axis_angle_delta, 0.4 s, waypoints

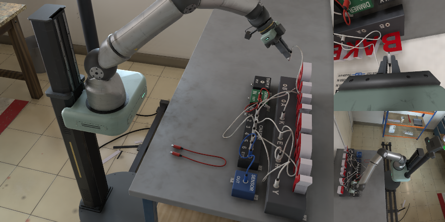R 674 315 1028, 70 -13 -70, 18 98 0, 10. Base. Camera 589 -947 1764, -24 72 -65, 96 28 -4

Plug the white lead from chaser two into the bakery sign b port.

position: 0.4 0.0 -6.4; rotation: 0.19 0.96 0.21 3.9; gripper: 0.0
base: 0.0 0.1 0.0
